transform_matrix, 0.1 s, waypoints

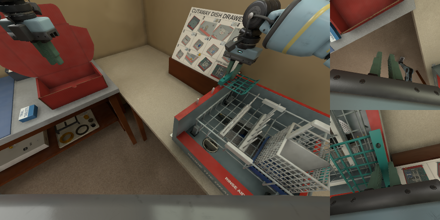R 642 -291 222, -2 0 -100, 76 65 -1, 17. L 597 404 310, -1 0 -100, 3 -100 0, 16. Base. Camera 200 0 501, 65 0 -76, 0 -100 0
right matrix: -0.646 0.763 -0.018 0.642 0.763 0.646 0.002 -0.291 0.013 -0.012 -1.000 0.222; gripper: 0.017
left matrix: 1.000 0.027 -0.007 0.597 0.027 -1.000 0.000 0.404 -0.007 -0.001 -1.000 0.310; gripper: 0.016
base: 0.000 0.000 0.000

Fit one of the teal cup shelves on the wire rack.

right matrix: -0.646 0.763 -0.018 0.642 0.764 0.646 0.002 -0.291 0.013 -0.012 -1.000 0.206; gripper: 0.009
left matrix: 1.000 0.027 -0.008 0.597 0.027 -1.000 0.001 0.404 -0.008 -0.002 -1.000 0.310
